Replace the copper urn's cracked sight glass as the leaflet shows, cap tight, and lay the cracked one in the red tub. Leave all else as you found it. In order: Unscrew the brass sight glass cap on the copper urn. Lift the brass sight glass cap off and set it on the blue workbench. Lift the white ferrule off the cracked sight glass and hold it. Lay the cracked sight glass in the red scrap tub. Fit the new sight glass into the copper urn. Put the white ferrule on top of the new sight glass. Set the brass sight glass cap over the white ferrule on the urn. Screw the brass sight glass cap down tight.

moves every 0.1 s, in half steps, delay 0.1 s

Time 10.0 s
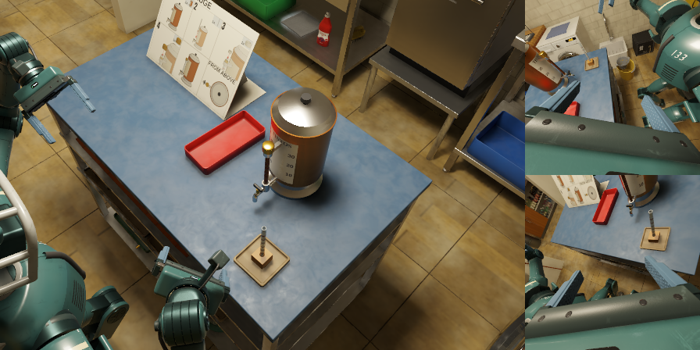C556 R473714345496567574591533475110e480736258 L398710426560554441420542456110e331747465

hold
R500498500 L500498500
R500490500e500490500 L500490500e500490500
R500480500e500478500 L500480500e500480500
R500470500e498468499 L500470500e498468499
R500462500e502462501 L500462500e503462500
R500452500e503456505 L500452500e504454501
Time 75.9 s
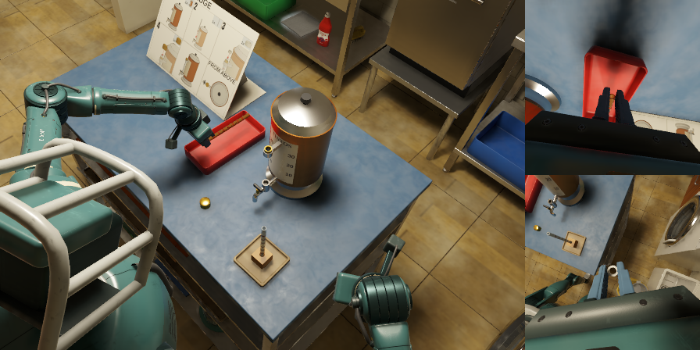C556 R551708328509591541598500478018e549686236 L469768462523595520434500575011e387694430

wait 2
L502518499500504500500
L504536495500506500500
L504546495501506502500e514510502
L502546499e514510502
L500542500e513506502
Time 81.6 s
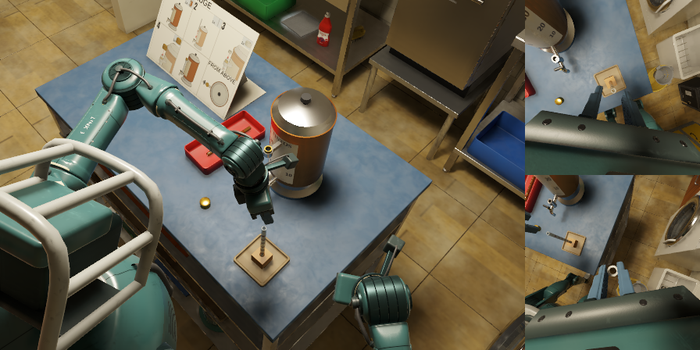C556 R551708328509591541598500478018e548685235 L510727377525597502510499401035e438673424

L499526498
L500510500
hold
hold
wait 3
L494516501
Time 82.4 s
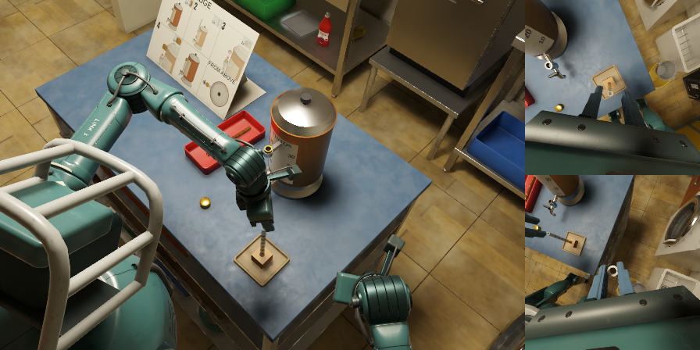C556 R551708328509591541598500478018e548685235 L511731376525597501505500400035e439674424

L489530501501500502496
L492538502
L496536500500500500497
L497532499
L498526501
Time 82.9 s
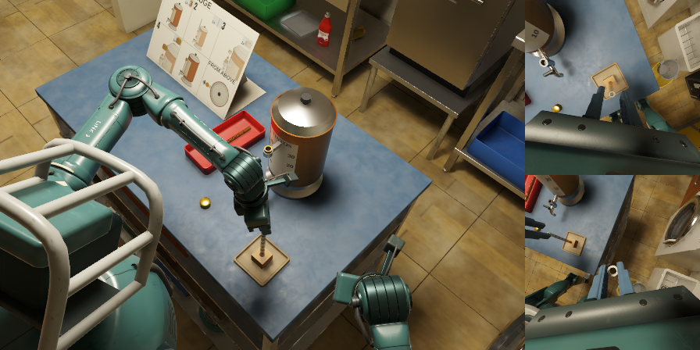C556 R551708328509591541598500478018e548685235 L509738376524597501505500400028e439678425

hold
L500506500
hold
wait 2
R500500500500500500494 L502500499500500500494
L504500498
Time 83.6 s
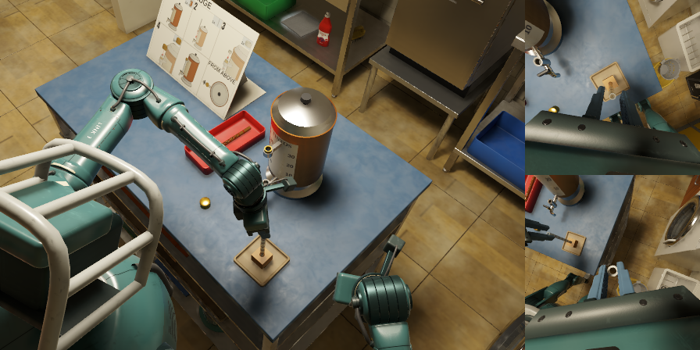C556 R551708328509591541598500478018e548685235 L509742376524597501505500400028e439680425

hold
L502500499500500500494
L500500500
L500500500500500500494
hold
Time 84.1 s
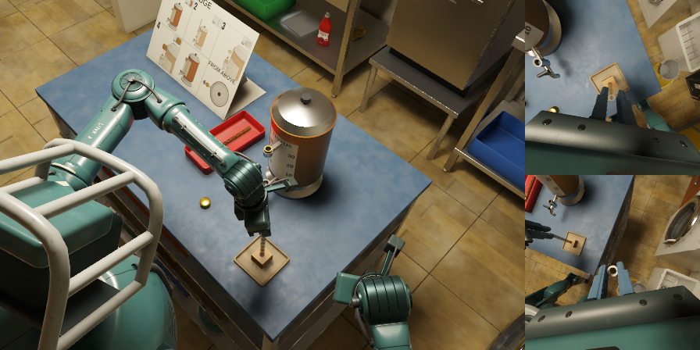C556 R551708328509591541598500478018e548685235 L509742376524597501505500400016e439680425

L500500500500500500497
hold
L500498500500500500497
L500488500500500500497
L500472500500500500497
L500456500500500500497
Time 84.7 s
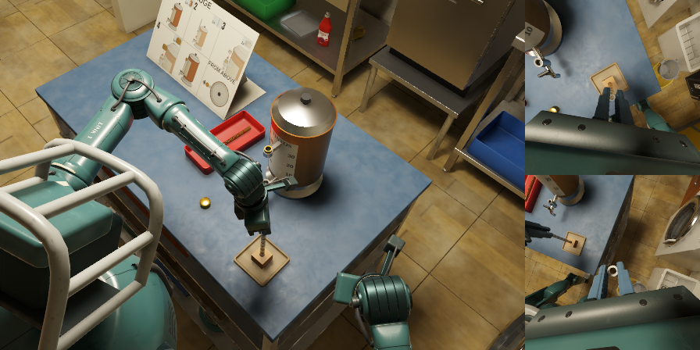C556 R551708328509591541598500478018e548685235 L509740376525597501505500400011e439680425

L500444500500500500497
L499434507
R499500503 L499428516500496500500e487460498
R495504521500504500500 L502418538500492500500
R491508543500510500500 L503410557500488500500
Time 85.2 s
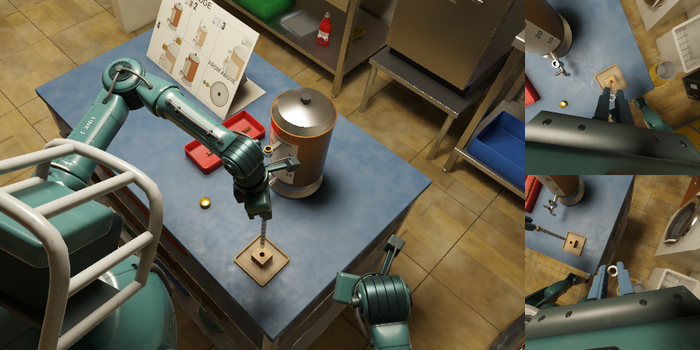C556 R551708329510591541598500478018e548685236 L509724378525597502506500400011e437672424

R485512571498514501500 L503408571498486501500
R482516591500518500500 L502408573498486501500
R479518601500522500500 L503410571500486500500e480466497
R480518603500522500500 L502408569500486500500e485462492
R478516604500522500500 L502408569500484500500e490462489
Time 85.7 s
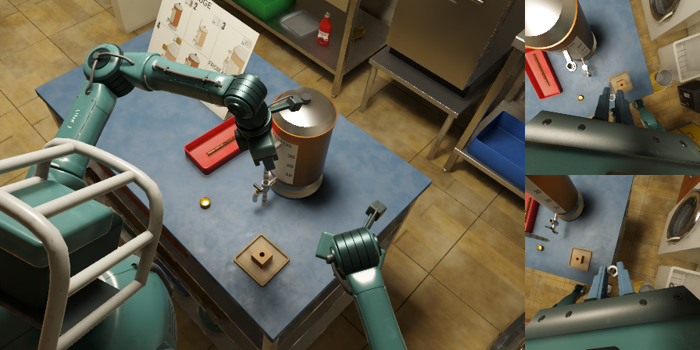C556 R546712350515591539593500464018e554685255 L510700396524597504519500402011e430664425

R478518604502522499500 L502410569500486500500
R478518604502522499500 L503422571502488499500
R480518603502522499500 L505438570502490499500
R479518601502522499500 L507468564500492500500
R479516594502520499500 L506494555
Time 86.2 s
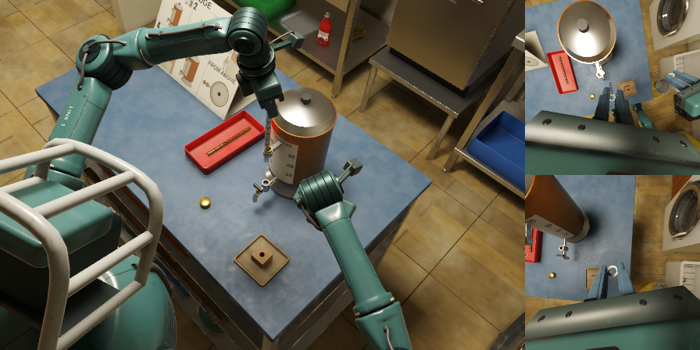C556 R540717377522591535584500446018e552683285 L512680415523597507529500404011e430656422

R484512574502514499500 L506510546
R490508550502510499500 L504510538
R497504524 L504506520
L501502506
hold
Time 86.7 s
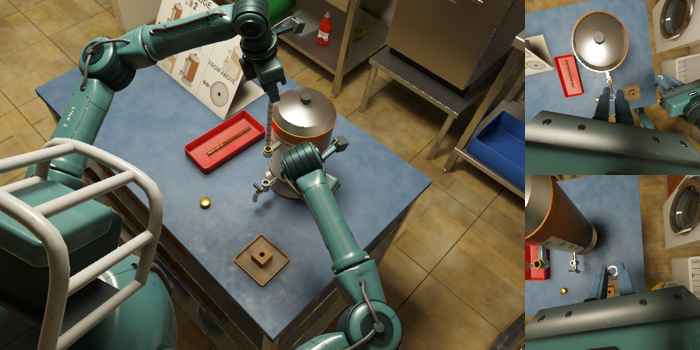C556 R537719391526591533578500438018e545683302 L513682424523597507530500405011e431658422

hold
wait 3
L500502500
L501504502
L502508504
L502508504
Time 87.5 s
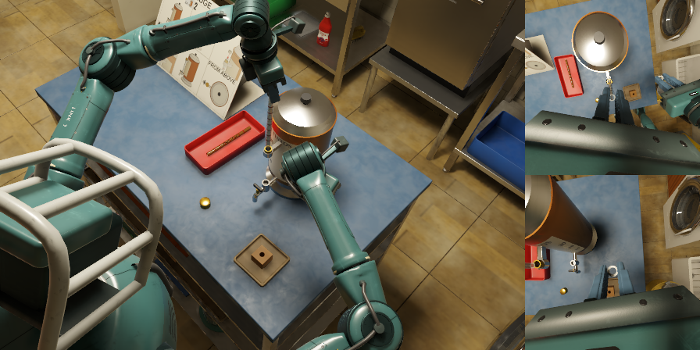C556 R537719391526591533579500438018e545683302 L513682424523597507530500405011e430658422

L502508504
L501508502
L501510502
L500510500
L500510500
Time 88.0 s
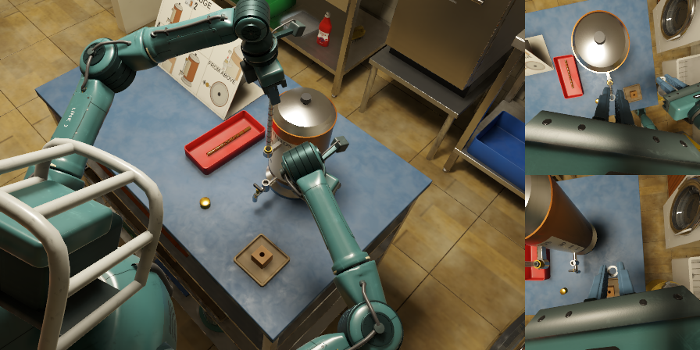C556 R537719391526591533579500438018e545683302 L513684425523597507530500405011e430659423

L500512500
L500510500
hold
hold
hold
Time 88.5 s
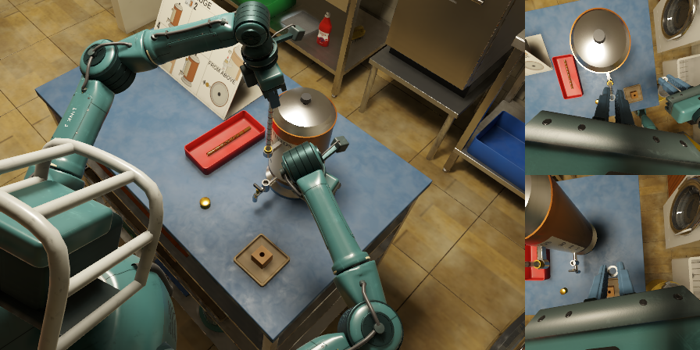C556 R537719391526591533579500438018e545683302 L513687425523597507530500405011e430660424

L500518500e495500503
L502540499
L502560499501500502500
L500570500
L500576500
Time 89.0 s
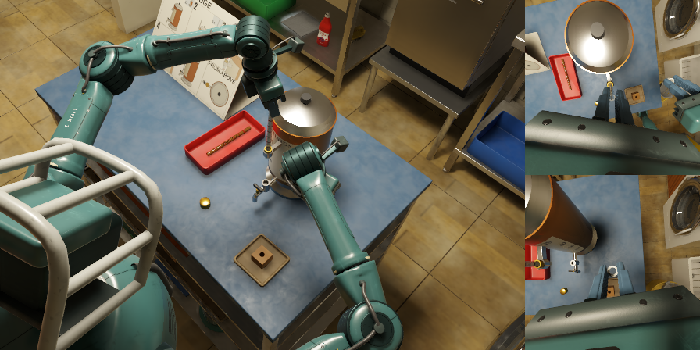C556 R537719391526591533579500438018e545683302 L513696424523597507530500405011e429663425

L500578500
L500578500e488530511
L498576501502500499500e491526509
L498562501e490522507
L498546501
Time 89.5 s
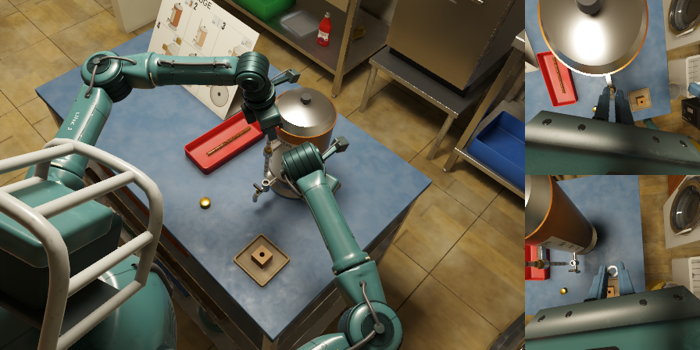C556 R537719391526591533579500438018e546683302 L513716424523597508530501405011e426671428

L501524502
L501508502
hold
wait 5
L500500500504500498500
L498502501
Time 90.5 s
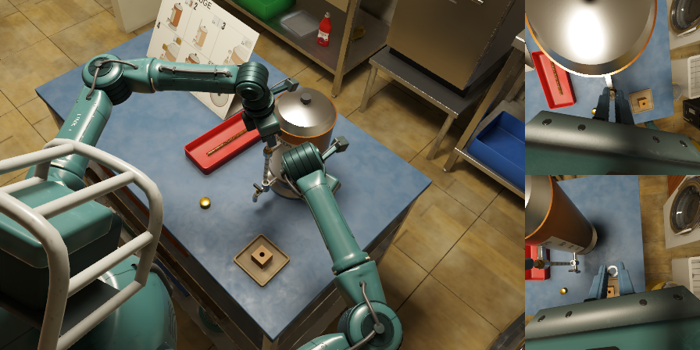C556 R537719391526591533579500438018e545683302 L513720424523597508530500405011e426674429

L498504501
L500506500
L501508502
L500510500
L500512500
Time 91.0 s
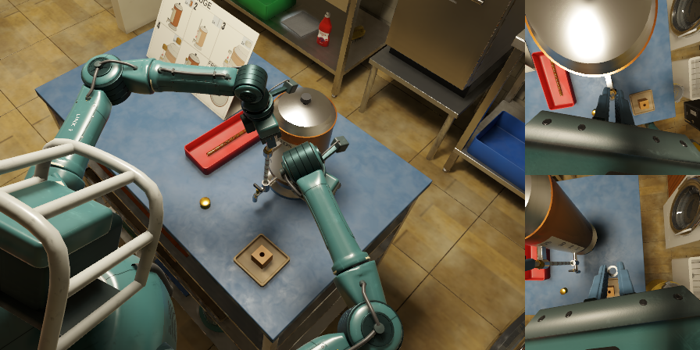C556 R537719391526591533579500438018e545683302 L513721424524597509530501405011e425674429

L500512500
L499512503
L499512503
L501514502
L501510502
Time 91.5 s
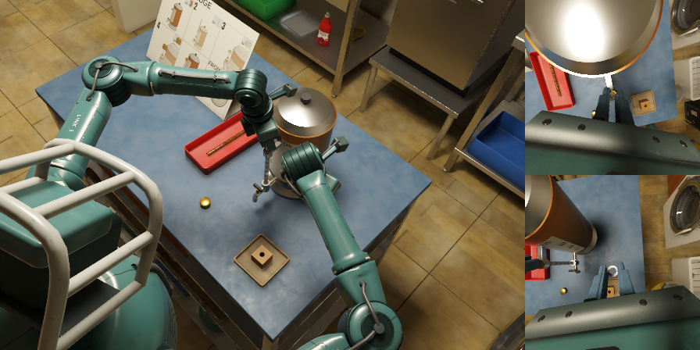C556 R537719390526591533579500438018e545683302 L513724424524597509530501405011e425676429

L500500500
hold
hold
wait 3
L501500502500500500513
hold
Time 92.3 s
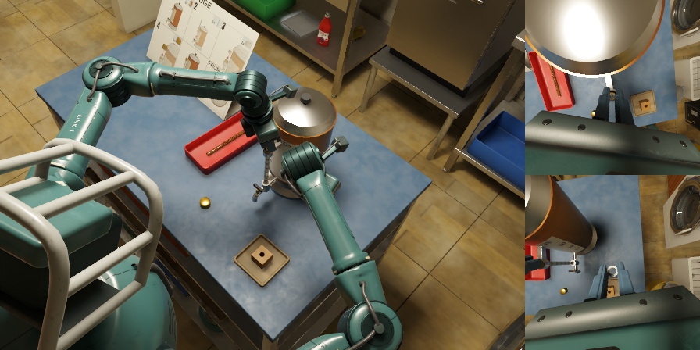C556 R537719391526591533579500438018e545683302 L513725424524597509530501405011e425676429

hold
hold
hold
L499486498
L497468499
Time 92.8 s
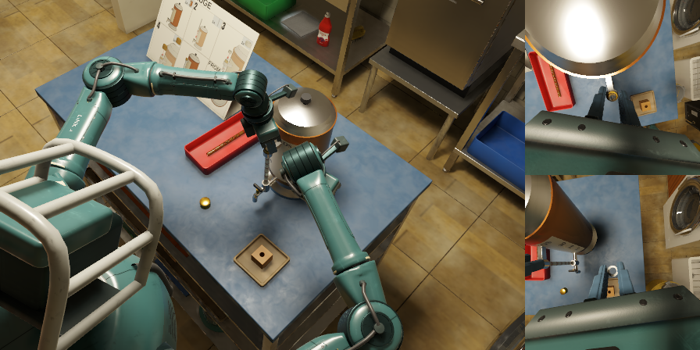C556 R537719391526591533579500438018e545683302 L513725424524597509530501405024e425676429

L491468496497486499500
L479484491493466499504
L468504485491452500500
L462516484488448499504
L462522484487444500500e476504506
